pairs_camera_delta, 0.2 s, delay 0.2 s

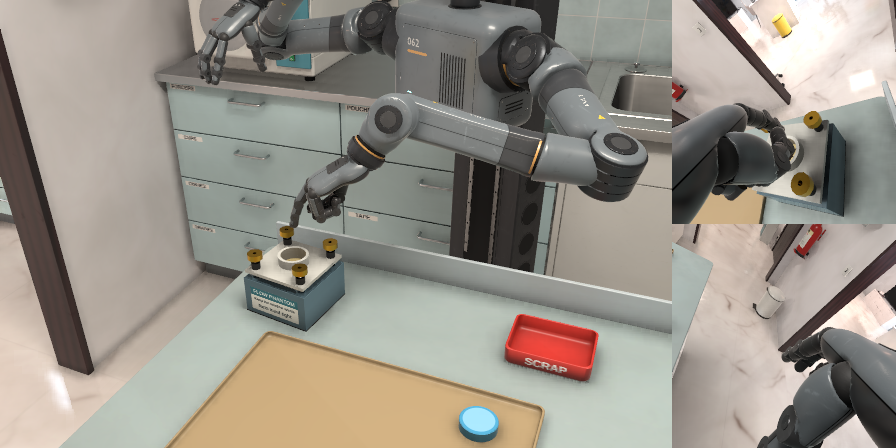R -202 -313 1363, 3 87 48, -78 32 -53, 96, tips 17 -13 122, 29 106 123, 6 107 125, -18 107 121. L -10 -1 1148, 3 87 50, 100 -7 6, 0, tips 35 -77 94, 29 -110 121, 6 -40 65, -13 -38 60. Base. Camera 1570, -3 -87 -49

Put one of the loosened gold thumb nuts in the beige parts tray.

R: position x=+0 y=+0 z=+0 thumb thumb_x=+0 thumb_y=+0 thumb_z=+0 | L: position x=+0 y=+0 z=+0 grip=+70 thumb thumb_x=-14 thumb_y=+78 thumb_z=+31 index index_x=-1 index_y=+4 index_z=+3 middle middle_x=+0 middle_y=-52 middle_z=+59 ring ring_x=+0 ring_y=-1 ring_z=+5 | base forward=+0 left=+0 turn_left=+0.0
